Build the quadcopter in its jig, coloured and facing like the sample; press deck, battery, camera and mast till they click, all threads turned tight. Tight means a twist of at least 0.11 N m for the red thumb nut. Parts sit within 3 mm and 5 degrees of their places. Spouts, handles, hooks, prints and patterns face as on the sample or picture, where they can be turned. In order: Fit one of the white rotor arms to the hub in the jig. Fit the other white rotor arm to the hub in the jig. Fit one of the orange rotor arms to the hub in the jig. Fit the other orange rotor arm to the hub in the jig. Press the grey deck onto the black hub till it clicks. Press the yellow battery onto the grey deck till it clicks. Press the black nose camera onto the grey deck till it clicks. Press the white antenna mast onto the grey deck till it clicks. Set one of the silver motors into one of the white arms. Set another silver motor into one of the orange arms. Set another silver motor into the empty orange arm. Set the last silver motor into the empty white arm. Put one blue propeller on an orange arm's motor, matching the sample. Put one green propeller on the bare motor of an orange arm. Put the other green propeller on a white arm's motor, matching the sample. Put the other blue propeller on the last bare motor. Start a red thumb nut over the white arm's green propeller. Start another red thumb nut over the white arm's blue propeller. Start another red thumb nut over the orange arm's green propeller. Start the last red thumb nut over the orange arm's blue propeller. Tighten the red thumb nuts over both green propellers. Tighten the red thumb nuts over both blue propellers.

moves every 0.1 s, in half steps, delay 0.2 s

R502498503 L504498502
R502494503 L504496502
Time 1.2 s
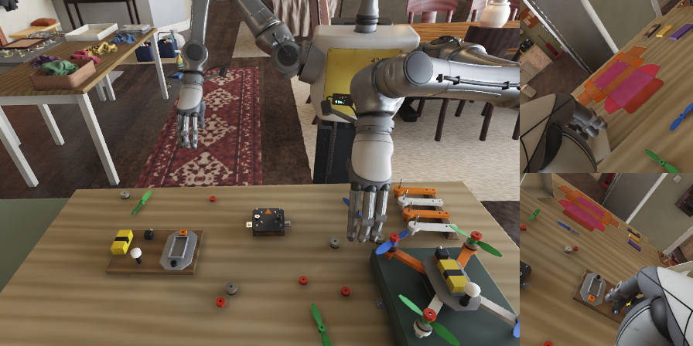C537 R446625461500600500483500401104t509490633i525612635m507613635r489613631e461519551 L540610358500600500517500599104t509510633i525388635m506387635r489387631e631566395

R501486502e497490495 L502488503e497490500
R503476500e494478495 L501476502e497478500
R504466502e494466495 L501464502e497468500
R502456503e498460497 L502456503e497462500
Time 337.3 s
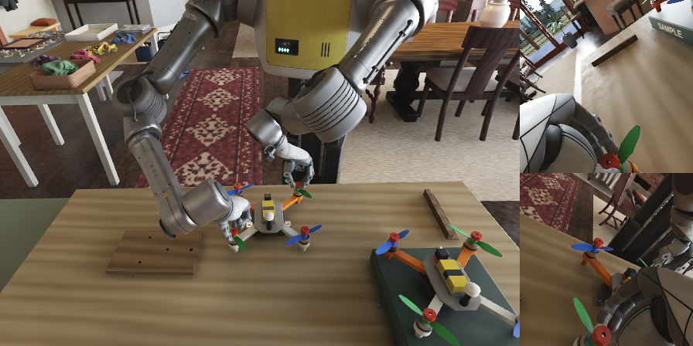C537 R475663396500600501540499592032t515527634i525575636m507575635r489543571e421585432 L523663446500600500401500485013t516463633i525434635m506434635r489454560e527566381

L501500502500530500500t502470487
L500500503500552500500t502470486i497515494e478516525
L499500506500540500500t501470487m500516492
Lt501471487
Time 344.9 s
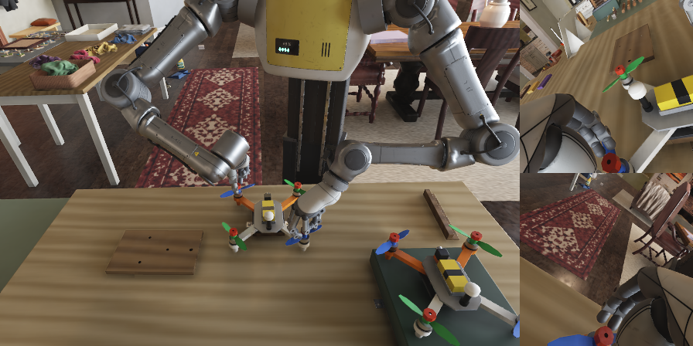C537 R474663445500600499508501600035t514525634i525576636m507576635r489543571e405587452 L524663396500600500589500546035t514475634i525424635m507424636r489457571e634609416

hold
L498498501
R498500501
L500498503
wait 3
R501498502500498500500e500476473
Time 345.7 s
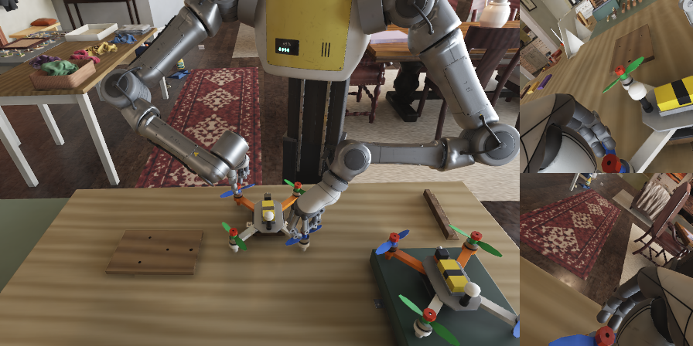C537 R474663445500600499508501600035t514525634i525576636m507576635r489543571e405587453 L524662396500600500589500546035t514475634i525424635m507424636r489457571e634610415

Re500444444
Re505428431
Re511426429
Re519428430
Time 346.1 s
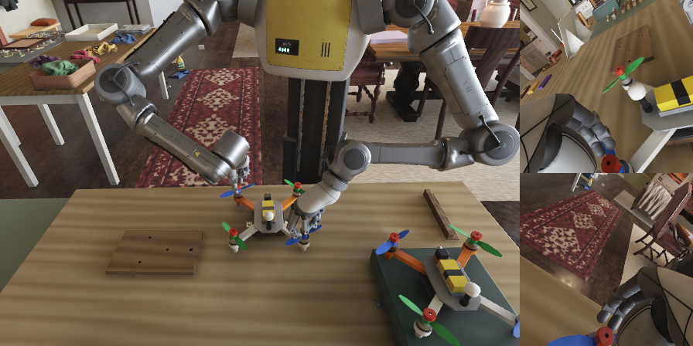C537 R474663445500600499507501600035t514525634i525576636m507576635r489543571e405577443 L524662396500600500589500546035t514475634i525424635m507424636r489457571e634610415

Re528430432
R500498503e534432434
Re542430434
Re547432438
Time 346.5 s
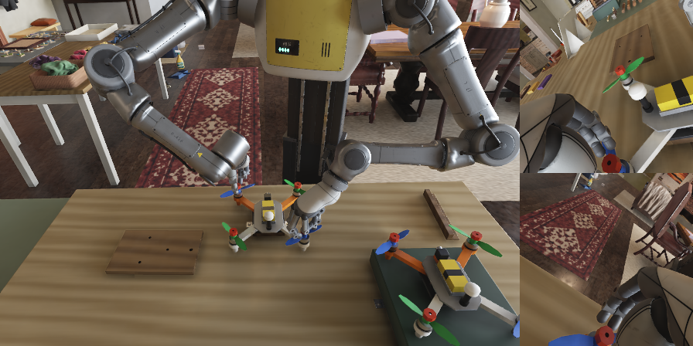C537 R474663445500600499507501600035t514525634i525576636m507576635r489543571e411562428 L524662396500600500589500546035t514475634i525424635m507424636r489457571e634610415

R501498502t501503500i500495500m500496500e541452454 L500500503500488500500t500498500m500501500
R503498505502496499500t501507500i500494500m500493500e523478477 L500500503500470500500t501493499i500502500m500503499
R505498507t502510500i500494500 L498498504500446500500t500498500i500501500m500502500
R502500506500498500500t501504500i500493500m500495500 L497498502499424498500t500497499i500501500m500502499
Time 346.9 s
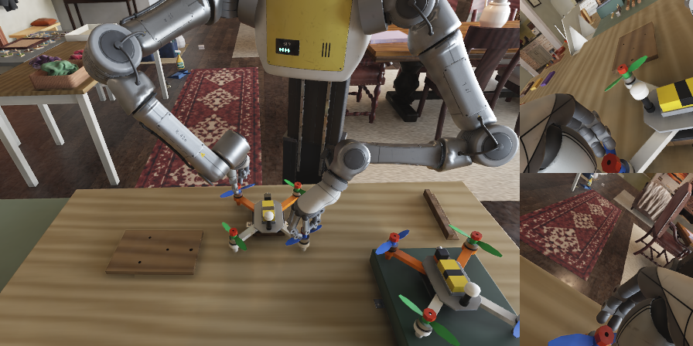C537 R475663445500600499506501600028t515528634i525572636m507573635r489543571e419552418 L524663396500600500583500555032t515473634i525424635m507425635r489457571e633613420

Rt500503500m500495500 L498500504499418498500t500502500i500501500m499500500e425568602
Rt500504499i500496499m500497499 L498500504499426498500m499500500
R500498500500510500500t502517495i499492497m500493497r500501497 L500500503499448498500m500499500
R500498500500530500500t502519494m500494497r500500497 L501498502497474500500
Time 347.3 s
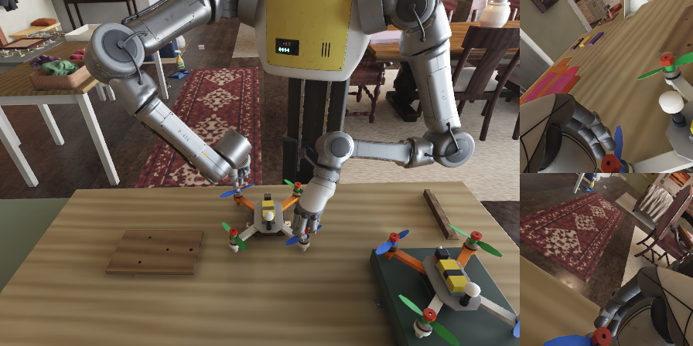C537 R475663446500600499505501600017t516533634i525566636m507566635r489543571e420552418 L523663397499600501542500591030t515472634i525426635m506426635r489457571e619626440

R501500502500554500500t501513496i499494498m500496498r500500497
R500500503500578500500t501513496i498492497m500495498r500500497 L500500503499500498500
R500498503499594498500t501515495i498490497m499494497r500500497
R498498504499606498500t501517494i498490496m499493496r500500497 L500498503
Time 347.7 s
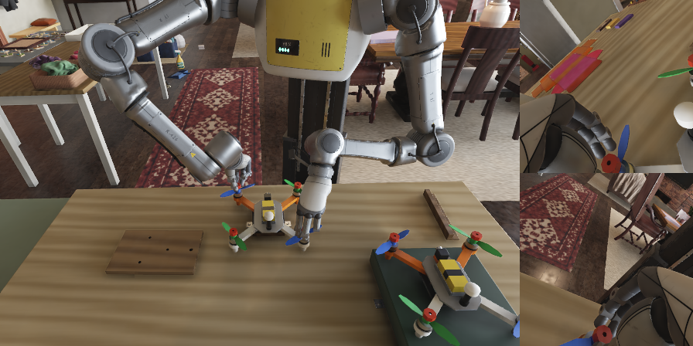C537 R475663445499600500534500594014t516536633i526567636m507566634r489543568e413553423 L524663397499600500531500595031t515472634i525426635m507425635r489457571e616628444

R498498504499612498500t501519493i498489496m499492496r500501497
R498498501499612498500t501521492i498488495m500492496r500501497
R501498502499614498500t501522491i498487495m500491496r500501497
R504496502499614498500t501523491i498486495r500501497e482478523
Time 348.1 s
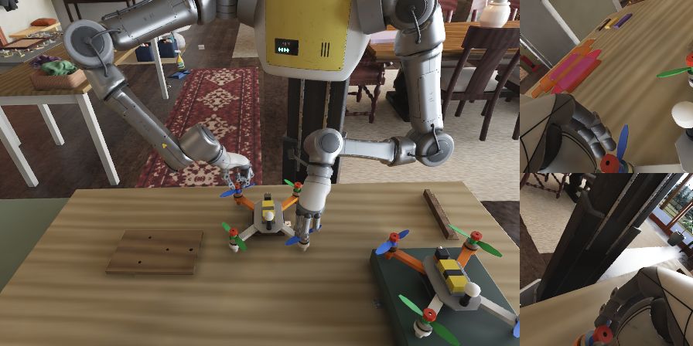C537 R474663445499600500594500533013t516537633i525566635m506565634r489544564e393553446 L523663397500600500532500595031t515472634i525426635m507425635r489457571e615628444

R506494501499612498500t502525490i498485495m500489496e491490511
R506496498499612498500t501524491r500501499e474538567
R503498500498614501500t501524491r500501499e460588638
R498498504497614502500t501523491i497489496m500493497e475614659
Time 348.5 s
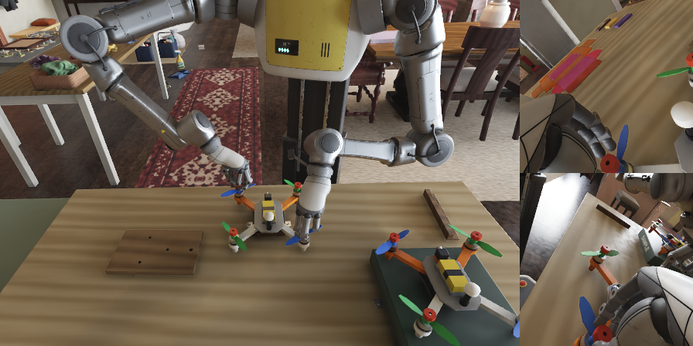C537 R475663445501600502587500451012t516536634i526565635m506563634r489545561e389554454 L523663396500600500532500595031t515472634i525426635m507425635r489457571e615628444

R498500504497612502500t501520493i498491497m500495498
R501498502497612502500t500516494i498492497e528618585
R503496500497600502500t500514495m500495497
R503498500497582502500t500513496m500495498e548596540
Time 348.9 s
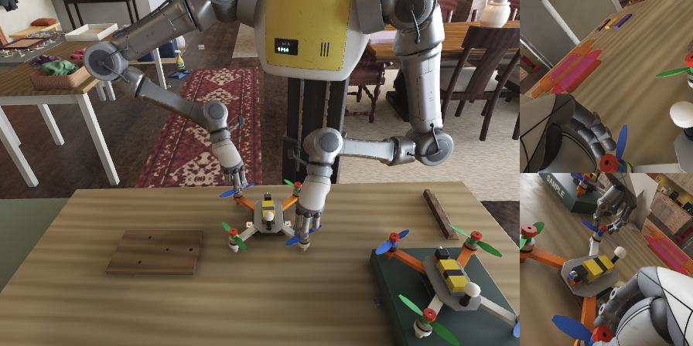C537 R474663446501600502522501403013t516536633i526566635m507565634r489546560e388578480 L523662397500600500532500595031t515472634i525426635m507425635r489457571e615628444

R503498500497554502500t500513496i498492498
R504498502497524502500t500516495i498491497m500494498
Rt500517494i498490497m499493497
Rt499511497i499493498m500496499
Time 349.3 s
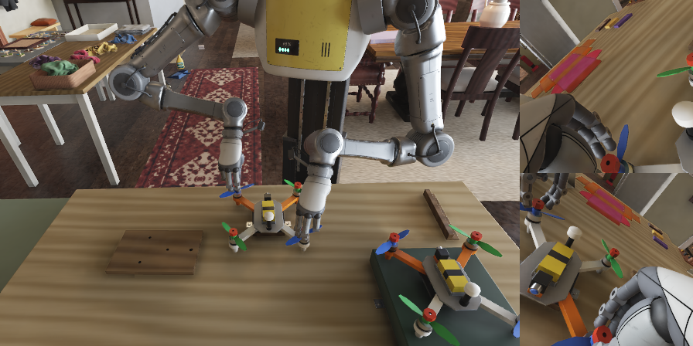C537 R474663445501600500481501402014t516536633i526566635m507565634r489546560e395591486 L523663397500600500532500595031t515472634i525426635m507425635r489457571e615628444

Rt499510497m500496498
Rt499510497
Rt499511497
R504496499t499511497m500497499 L503498500
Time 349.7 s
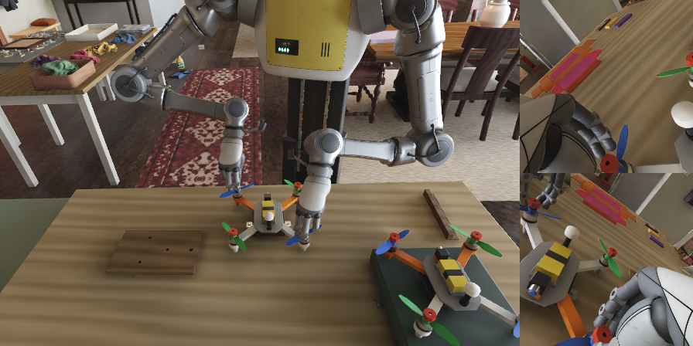C537 R474663445500600500481500402014t516535634i526566635m507565634r489546560e395592486 L523663397500600500532500595031t515472634i525426635m507425635r489457571e615628444

Rt499511497
Rt499511497i499494498 L503500500
R503498500t499511497
Rt499510497
Rt499508498i499496499m500498499 Lt500499500i500501500m500501500
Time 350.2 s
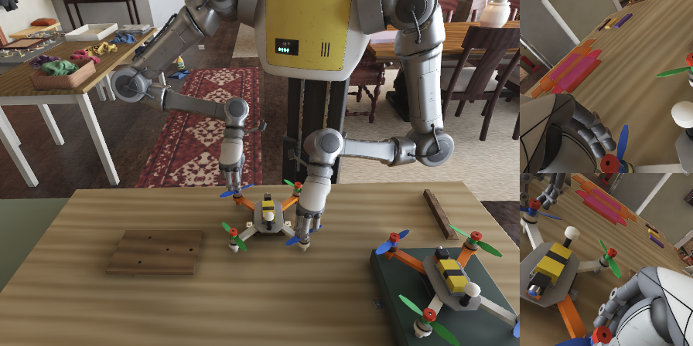C537 R474662445500600500481500402014t516535634i526566635m507565634r489546560e395592486 L523663397500600500532500595031t515472634i525426635m507425635r489457571e615628444

Rt500503500i500499500m500499500 L503498500500504500500t501496500i500504500m500504500
Rt500499500i500501500m500501500 L503498500500506500500m500508500
Li500504500m500504500
Ri500501500m500501500 L503498500500502500500t500497500i500504500m500504500
Rt500499500i500501500m500501500 Li500504500m500503500
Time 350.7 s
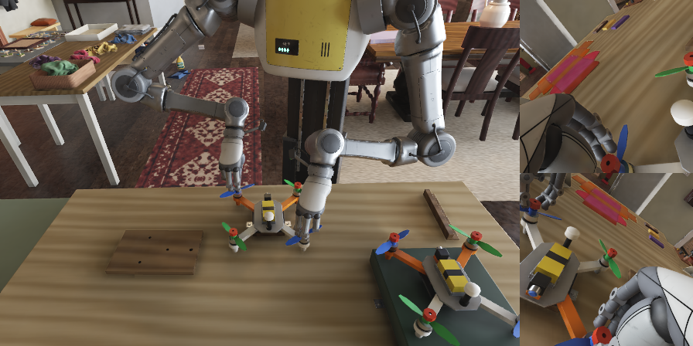C537 R474662445500600500481500402017t516533634i526567636m507566635r489546560e395592486 L524663397500600500534500594022t515469634i525430635m507432635r489457571e616628443

R503498500500496500500t500497500i500503500m500504500 L503500500500504500500t500497500i500504500
R501498502500480500500t499493500i500507500m500508500r500499503 L503500500500520500500t500497500m500500501e526484472
R501498502500462500500t499495500r500498506 L503500500500542500500t500497499m500501499
R500500500500438500500r500498508e461426469 L503500500500568500500t501489497i499505498m500506497r500499498
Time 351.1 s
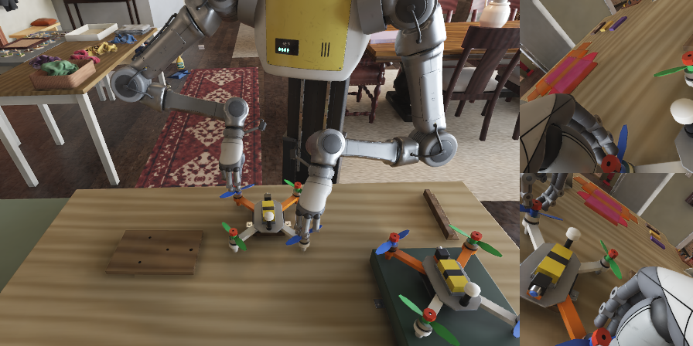C537 R475662445500600500487500401024t515530634i526570636m507570635r489546561e394590485 L524663397500600500541500591017t516467634i525434636m507433635r489457571e619626440

R502500499502416499500r500498507 L503500500501590502500t501482494i499509497m499510496r500500497
R500498500502402499500r500499505e460394447 L503498500501604502500t501481494i499509497m499510496r500500497e571398355
R498498501502396499500e472400449 L503498500501610502500t501481494i499509497r500500497
R498498501502392499500 L503498500503614500500t501481494i498509497r500500497
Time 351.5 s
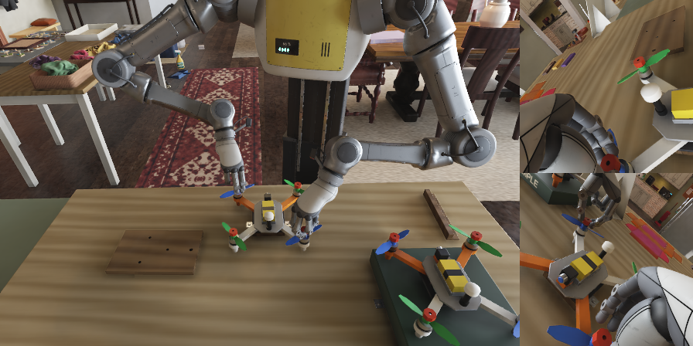C537 R475663445500600500543500410031t515527634i526575636m507574635r489543570e386572477 L524663397501600499586500550013t516465633i526435635m506435635r489457568e633612417

R498496501502392499500r500500501 L503498500504614502500t501482494r500500497
R498496501502398499500 L503498500504608502500t501481494r500500497
R498498501502404499500 L501498502503602500500t501482494r500499497
R498498501503410500500 L501498502502596499500t501482494r500499497
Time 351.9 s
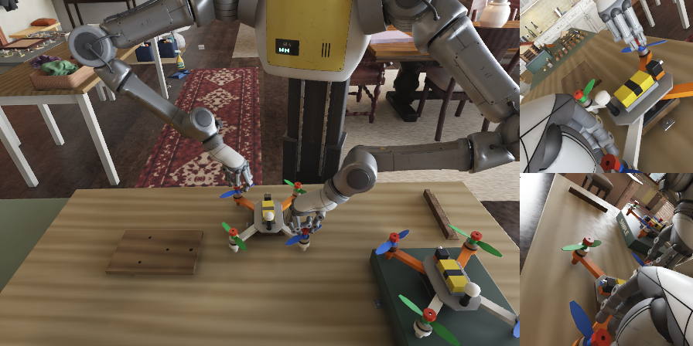C537 R475663445500600499591500458031t515527634i526575636m507574635r489543571e385559466 L524663397500600499598500479013t516465634i525436635m506435634r489456565e633590390

R498498501503414500500 L502498499503590498500t501482494e348366399
R498498501503414500500e559472403 L503498498502590496500t501482494i499508497m501508497r500499498
R501498502503406500500e567484407 L501496502500600497500t500483494
R503496500503396500500e566500420 L501496504502612499500t500484495r500498499
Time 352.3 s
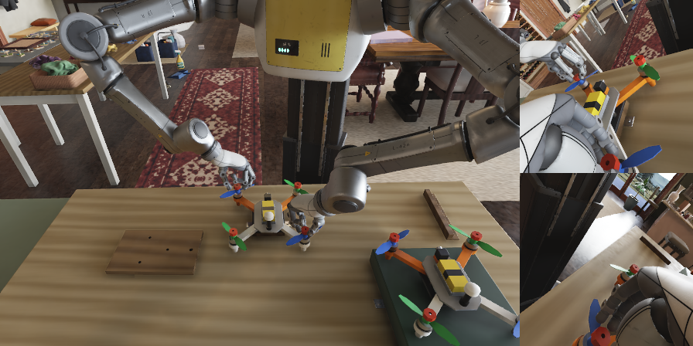C537 R474663445501600499595499531031t515527634i526575636m507574635r489543571e396548440 L524663396499600499554499416013t516464634i526435635m506435635r489455561e601556361

R504496499501394502500e559524441 L501498504502616499500t500484495
R502498499501398504500e559532449 L501498504500616497500t500484495
R500500500501414504500 L500498503499616496500t500485495
R503500500501438502500 L500498503498610497500t500485495i498508498m499508497
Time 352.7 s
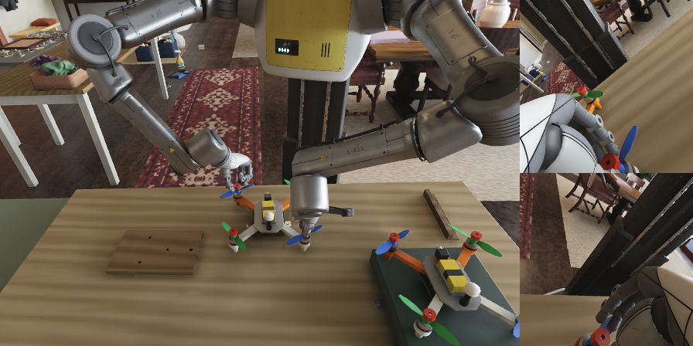C537 R474662445501600500547500588031t515527634i526575636m507574635r489543571e408550427 L524663396498600500474500403013t516464634i526436635m507435635r489453560e579556359

R503498500501466502500 L500496503499592498500t500485495i498507498
L501498504499568498500t500485495e436494510
L501498504499536498500t500486495
L500498503t500487496m500507497
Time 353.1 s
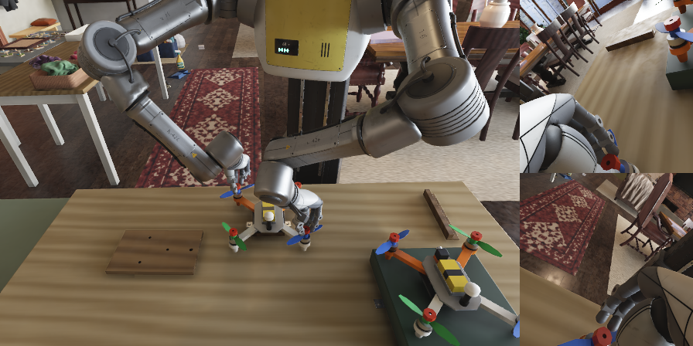C537 R474662445500600500519499598031t515527634i526575636m507574635r489543571e416551420 L524663396499600501419500441013t516464634i525435635m506435635r489453560e563556361

Lt500487496
Lt500487496
Lt500486496
R504498502500498500500t501504500i499495500m500498501 Lt500493498i499504499m500504499
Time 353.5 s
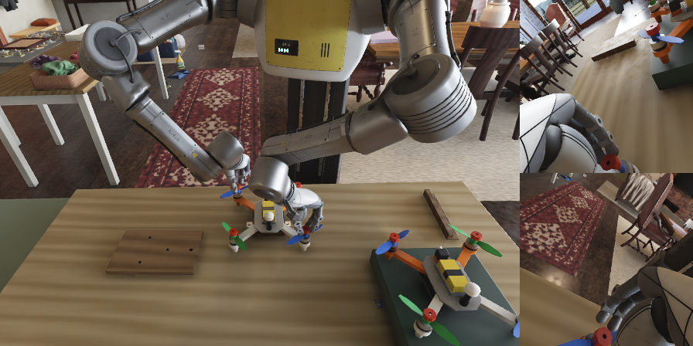C537 R474662445500600501519499598031t515527634i526575636m507574635r489543571e416551420 L524663396500600500417500445014t516465634i525435635m507435635r489453560e561556362

R504498502500494500500t501505500i499494500m500494501 Lt500500499i500501500m500501500
R504500502500494500500t501505500i500494500m500496500 Lt500501500i500499500m500499500
Rt501504500i500494500m500494500
Rt501504500m500495500 Lt500499500i500498500m500499500
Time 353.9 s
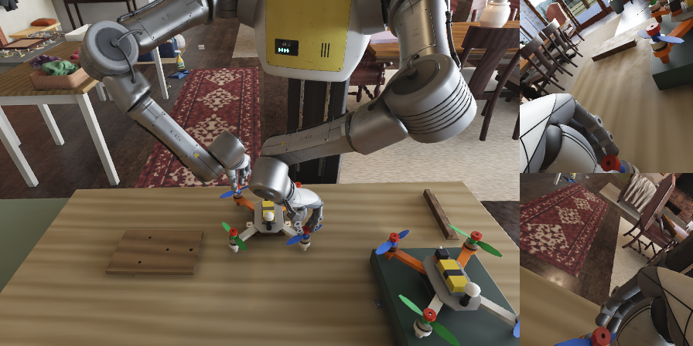C537 R475662445500600501516499599022t515532634i525569636m507570636r489543571e417551419 L524663397500600500417500445016t516467634i526435636m507434635r489453560e561556362

R501498502t500499500i500498500m500499500 Lt500501500m500498500
R501498502500512500500t500505498i499496498m500499498r500500499 L501498502500488500500t499505500i500494500m500494500
R501498502500528500500t501510497i499494498m500498498r500500497 L501498502500470500500t499507500i500493500m500492500r500502505
R501498502500552500500t501511497m500497498 L503498500500448500500t499505500m500494500r500503507
